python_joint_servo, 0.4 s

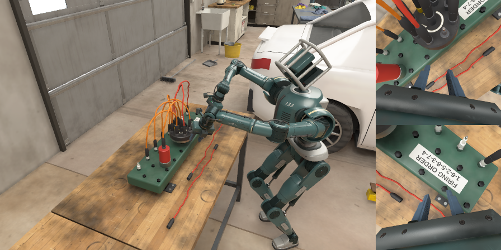R joints 117 42 -110 108 84 -75 50, 517 -176 139, 43 -5 -90, 26 -95 17, 39. L joints 107 25 -100 61 112 -68 -53, 647 111 181, 31 -36 -88, -95 -10 -29, 39. Torso joints 339. Base. Camera 853 1259 990, -12 -84 -53, -99 16 -2
right.servo_j([2.036, 0.725, -1.913, 1.888, 1.466, -1.301, 0.867])
right.gripper.move(0.039)
left.servo_j([1.861, 0.438, -1.745, 1.063, 1.954, -1.179, -0.932])
left.gripper.move(0.039)
torso.move(0.339)
base.move(0.000, 0.000, 0.000)

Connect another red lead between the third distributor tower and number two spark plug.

right.servo_j([2.029, 0.738, -1.920, 1.821, 1.720, -1.515, 0.525])
left.servo_j([1.911, 0.360, -1.881, 1.073, 1.806, -1.283, -1.123])
